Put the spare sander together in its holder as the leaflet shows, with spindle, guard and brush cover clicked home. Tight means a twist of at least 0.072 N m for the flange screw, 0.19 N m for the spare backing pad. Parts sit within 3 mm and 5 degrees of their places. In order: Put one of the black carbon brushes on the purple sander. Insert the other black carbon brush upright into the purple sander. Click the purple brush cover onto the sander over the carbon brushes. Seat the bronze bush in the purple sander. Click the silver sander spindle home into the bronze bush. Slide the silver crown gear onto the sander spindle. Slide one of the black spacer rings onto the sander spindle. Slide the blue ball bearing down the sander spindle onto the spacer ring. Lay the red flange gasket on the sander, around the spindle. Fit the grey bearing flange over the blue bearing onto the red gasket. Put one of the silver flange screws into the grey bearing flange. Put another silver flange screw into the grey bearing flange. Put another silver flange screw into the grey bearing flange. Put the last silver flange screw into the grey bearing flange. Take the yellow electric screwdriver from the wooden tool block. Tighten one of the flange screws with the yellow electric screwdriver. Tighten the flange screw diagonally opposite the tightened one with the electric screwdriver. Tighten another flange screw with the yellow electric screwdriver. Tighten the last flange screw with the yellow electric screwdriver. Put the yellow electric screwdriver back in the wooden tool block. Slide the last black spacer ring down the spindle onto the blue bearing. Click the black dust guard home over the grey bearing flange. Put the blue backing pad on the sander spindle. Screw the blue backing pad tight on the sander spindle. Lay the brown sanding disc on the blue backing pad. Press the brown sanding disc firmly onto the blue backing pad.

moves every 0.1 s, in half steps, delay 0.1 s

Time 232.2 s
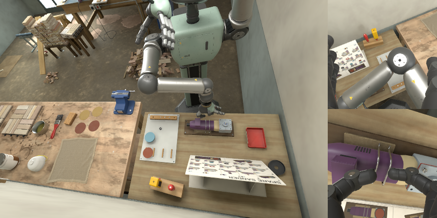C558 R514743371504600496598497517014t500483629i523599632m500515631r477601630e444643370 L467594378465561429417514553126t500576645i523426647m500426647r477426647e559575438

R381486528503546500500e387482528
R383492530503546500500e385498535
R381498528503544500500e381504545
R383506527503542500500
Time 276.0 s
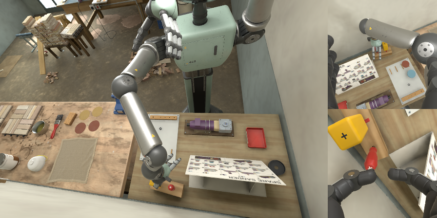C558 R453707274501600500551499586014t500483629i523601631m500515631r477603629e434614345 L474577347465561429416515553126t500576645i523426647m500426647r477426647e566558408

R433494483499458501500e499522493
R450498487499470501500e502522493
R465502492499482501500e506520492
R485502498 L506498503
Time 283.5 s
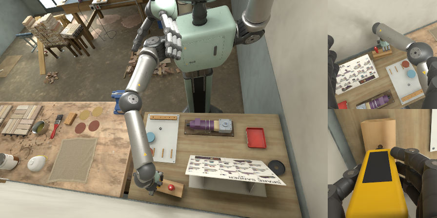C558 R439732270500600500525500597036t500469645i523520646m500523647r477520646e432636342 L473577347465561429417515553126t500576645i523426647m500426647r477426647e566558408

R507418507
R512436516500500500500
R534456537
R559472557
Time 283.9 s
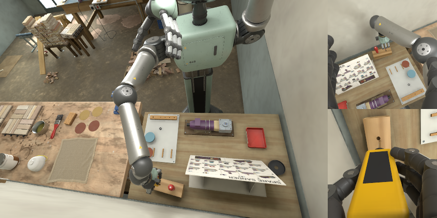C558 R441716272500600500525500597036t500469644i523520646m500523647r477520646e429627343 L474577347465561429417515553126t500576645i523426647m500426647r477426647e566558408

R577480574
R587484585500498500500e474476516
R593486588e490468512
R594488590e501474507
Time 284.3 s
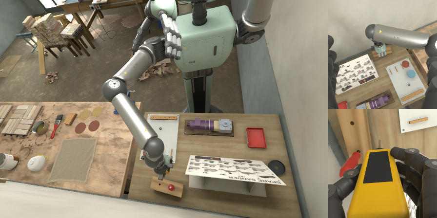C558 R457713288500600500524500597036t500469644i523520646m500523647r477520646e420621348 L473577347465561429417515553126t500576645i523426647m500426647r477426647e566558408

R596490588501498499500e507486502
R592492587e520482498
R593494588e531474496
R594494590500498500500e537482490
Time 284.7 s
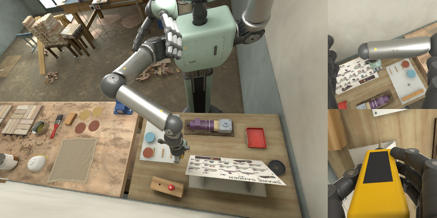C558 R477711307500600500523500597036t500470644i523520646m500523647r477520646e421615350 L474577347465561429416515553126t500576645i523426647m500426647r477426647e566558408

R594494590e542492486
R594494590501498499500e550496483
R594494590501498499500e559496484
R593496588e567496484
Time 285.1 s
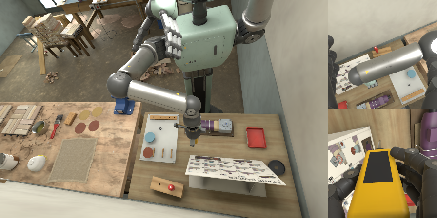C558 R494711324500600500522500598036t500470644i523520646m500523647r477520646e430612347 L474577347465561429417515553126t500576645i523426647m500426647r477426647e566558408

R593496588500498500500
R594496590
R593498588501498499500
R593498588
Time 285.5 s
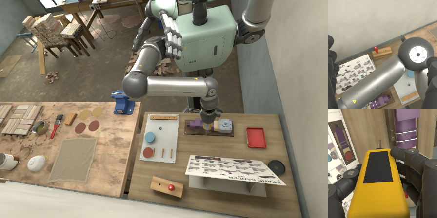C558 R517711345500600500521500598036t500470644i523520646m500523647r477520646e446612344 L474577347465561429416515553126t500576645i523426647m500426647r477426647e565558408

R585498582500498500500
R575500572
R560502559
R542502543e548502507
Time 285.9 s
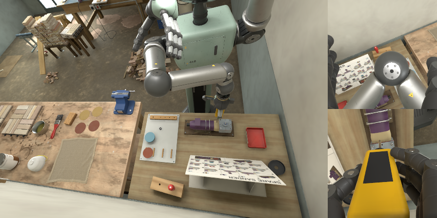C558 R534711362499600500520500598036t500470644i523520646m500523647r477520646e467613344 L474577347465561429416515553126t500576645i523426647m500426647r477426647e565558408

R520502522e524500505
Re504500502
hold
hold
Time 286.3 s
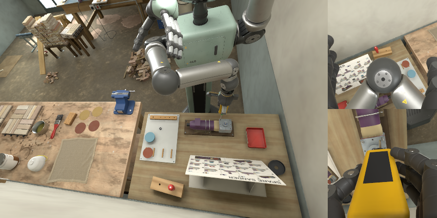C558 R539712366500600500520500598036t500470644i523520646m500523647r477520646e474613345 L474577347465561429416514553126t500576645i523426647m500426647r477426647e565559408

hold
Rm500479492r500480492
hold
R497498503
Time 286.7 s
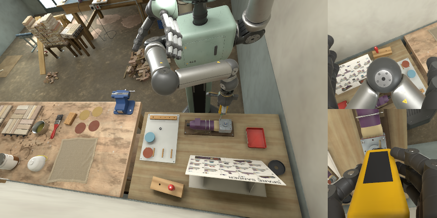C558 R538712365500600500520500598035t500470644i523520646m500523647r477520646e473613345 L474577347465561429416515553126t500576645i523426647m500426647r477426647e565559408

hold
R499496501
hold
hold
R501506507503500497500
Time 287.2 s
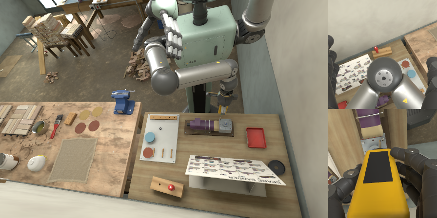C558 R538712365500600500520500598035t500470644i523520646m500523647r477520646e473613345 L474577347465561429416515553126t500576645i523426647m500426647r477426647e565559408

R502514511503500494500
R501510507502500496500
R500502503
hold
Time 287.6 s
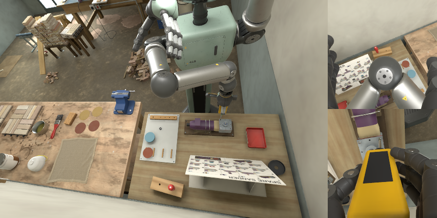C558 R538714367502600502520498598035t500470644i523520646m500523647r477520646e472616344 L474577347465561429416515553126t500576645i523426647m500426647r477426647e565559408

hold
hold
R500504503
R500510503
R500512503
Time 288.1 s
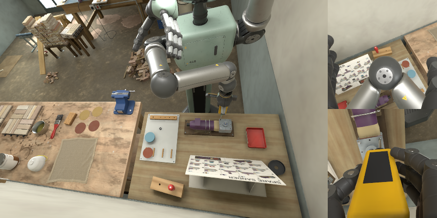C558 R538715367502600502520498598035t500470644i523520646m500523647r477520646e472616344 L474577347465561429416515553126t500576645i523426647m500426647r477426647e565559408

R500510503
R500512503500502500500
hold
hold
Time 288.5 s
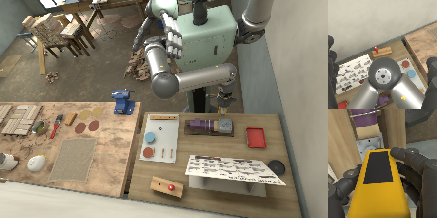C558 R539717367503600502520498598035t500470644i523520646m500523647r477520646e473618343 L474577347465561429416515553126t500576645i523426647m500426647r477426647e565558408

hold
hold
hold
hold
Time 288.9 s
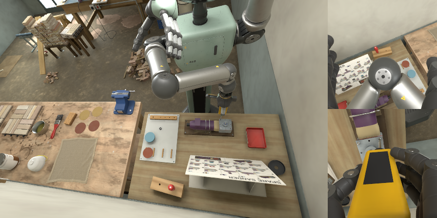C558 R539717367503600502521498598035t500470644i523520646m500523647r477520646e473618343 L474577347465561429416515553126t500576645i523426647m500426647r477426647e566559408

hold
R498508504500502500500
hold
R499508501
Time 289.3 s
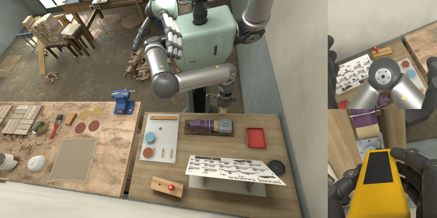C558 R539717367503600502521498598035t500470644i523520646m500523647r477520646e473618343 L474577347465561429416515553126t500576645i523426647m500426647r477426647e565559408

R499510501
hold
hold
R499508501501502501500
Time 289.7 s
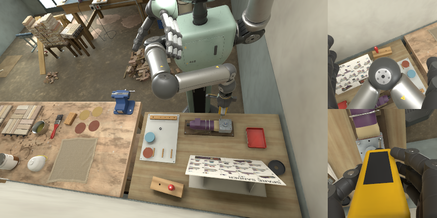C558 R539717367503600502522498598035t500470644i523520646m500523647r477520646e473618343 L474577347465561429416515553126t500576645i523426647m500426647r477426647e565559408

hold
R498510504
R498510504
hold
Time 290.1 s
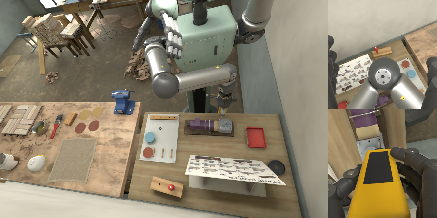C558 R539717367503600502523498597035t500470644i523520646m500523647r477520646e473618343 L474577347465561429416515553126t500576645i523426647m500426647r477426647e565559408

hold
hold
R497508503500502500500
R497510503
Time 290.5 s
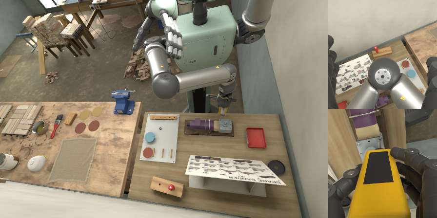C558 R539718367503600502522498597035t500470644i523520646m500523647r477520646e473618343 L474577347465561429416515553126t500576645i523426647m500426647r477426647e565559408

hold
hold
hold
R500510503
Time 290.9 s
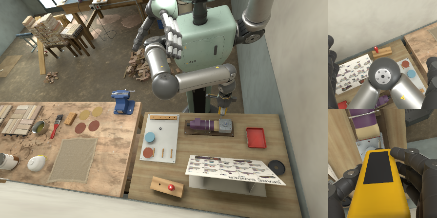C558 R539718367503600502523498597035t500470644i523520646m500523647r477520646e473618343 L474577347465561429416515553126t500576645i523426647m500426647r477426647e565559408

hold
hold
R497510503501502501500
hold
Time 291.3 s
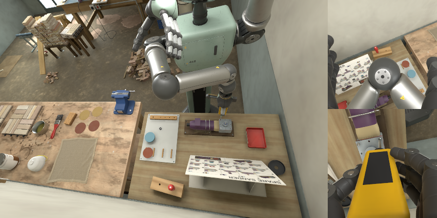C558 R539718367503600502523498597035t500470644i523520646m500523646r477520646e473619343 L474577347465561429416515553126t500576645i523426647m500426647r477426647e565559408

hold
R500498503500500500500
Rt500534486i500484494r500479491
R500498503
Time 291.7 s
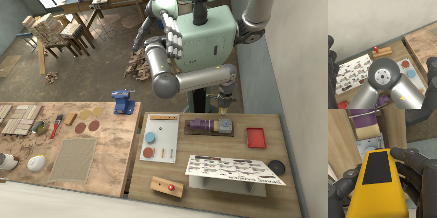C558 R539718366502600502522498597035t500469644i523519646m500522646r477520646e473618343 L474577347465561429416515553126t500576645i523426647m500426647r477426647e565559408

hold
hold
R500498503500494500500
R500496503500486500500
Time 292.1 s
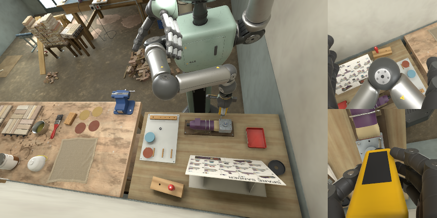C558 R539718366502600502521498598035t500469644i523519646m500522646r477520646e473618343 L474577347465561429416515553126t500576645i523426647m500426647r477426647e565559408

R500488503500490500500
R501476501
R506456495500502500500
R513438485499504499500e497460514
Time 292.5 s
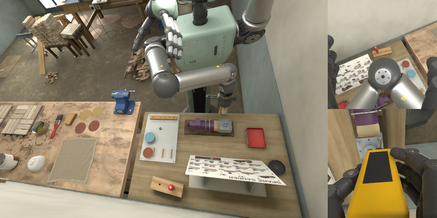C558 R539716366502600502514497599035t500469644i523520646m500522646r477520646e473617344 L474577347465561429416515553126t500576645i523426647m500426647r477426647e565559408

R530430461499506499500e505438526
R546434441500508500500e519442529
R548472440500508500500e531480515
R541512451499506499500e532512503
